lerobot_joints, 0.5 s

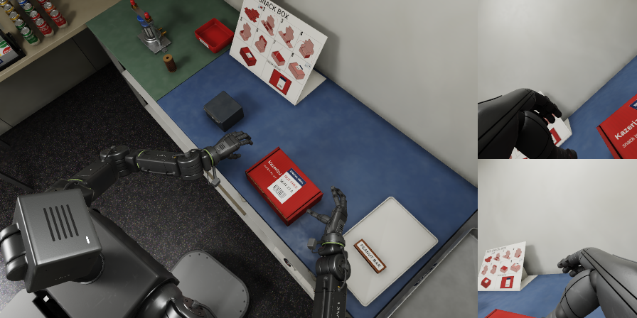R joints 13 70 -33 103 16 8 106, 545 -281 1036, 39 81 -44, 90 -25 34, 81, tips 12 -11 103, 18 89 104, 4 89 106, -10 90 102, -24 88 86. L joints 40 29 -60 117 -6 -65 59, 552 19 1036, 54 -15 -83, -80 22 -56, 48, tips 12 -9 105, 18 -70 106, 3 -70 105, -10 -70 102, -23 -72 92. Torso joints 800. Base. Camera 223 -360 1979, 27 35 -90, 61 -78 -12
{"right_j1.pos": 13.3, "right_j2.pos": 70.3, "right_j3.pos": -33.4, "right_j4.pos": 103.2, "right_j5.pos": 16.4, "right_j6.pos": 7.5, "right_j7.pos": 105.6, "right_grip.pos": 100, "right_thumb_x.pos": 12.5, "right_thumb_y.pos": -10.6, "right_thumb_z.pos": 103.1, "right_index_x.pos": 17.7, "right_index_y.pos": 89.0, "right_index_z.pos": 104.3, "right_middle_x.pos": 3.6, "right_middle_y.pos": 89.3, "right_middle_z.pos": 105.5, "right_ring_x.pos": -10.3, "right_ring_y.pos": 90.1, "right_ring_z.pos": 101.8, "right_little_x.pos": -24.0, "right_little_y.pos": 87.9, "right_little_z.pos": 85.7, "left_j1.pos": 40.4, "left_j2.pos": 29.2, "left_j3.pos": -59.8, "left_j4.pos": 117.2, "left_j5.pos": -6.2, "left_j6.pos": -65.0, "left_j7.pos": 58.6, "left_grip.pos": 60, "left_thumb_x.pos": 12.2, "left_thumb_y.pos": -9.0, "left_thumb_z.pos": 104.6, "left_index_x.pos": 17.9, "left_index_y.pos": -69.6, "left_index_z.pos": 105.6, "left_middle_x.pos": 3.1, "left_middle_y.pos": -69.8, "left_middle_z.pos": 105.4, "left_ring_x.pos": -10.3, "left_ring_y.pos": -70.3, "left_ring_z.pos": 102.4, "left_little_x.pos": -22.9, "left_little_y.pos": -71.9, "left_little_z.pos": 91.8, "t1.pos": 800.4, "forward.pos": 0.0, "left.pos": 0.0, "turn_left.pos": 0.0}

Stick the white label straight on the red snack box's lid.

{"done": true}
